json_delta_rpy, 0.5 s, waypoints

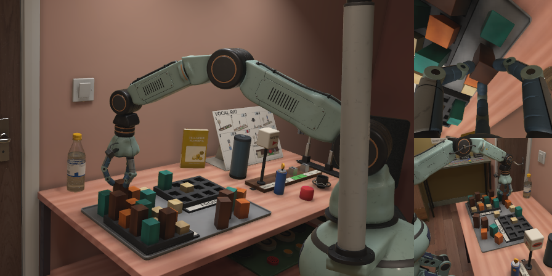R 628 112 96, 0 0 -100, 99 -17 0, 33, tips 0 -22 145, 23 12 146, -22 11 146. Base. Camera -327 1061 646, 55 -79 -28, -80 -59 11

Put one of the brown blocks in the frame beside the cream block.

{"arm": {"position": {"x": -0.3, "y": -0.5, "z": 41.8}, "grip": 0.12, "thumb": {"thumb_x": 0.0, "thumb_y": 8.5, "thumb_z": -3.6}, "index": {"index_x": -16.0, "index_y": -8.1, "index_z": -6.8}, "middle": {"middle_x": 16.3, "middle_y": -7.9, "middle_z": -7.8}}, "base": {"forward": 0.1, "left": 0.0, "turn_left": 0.0}}
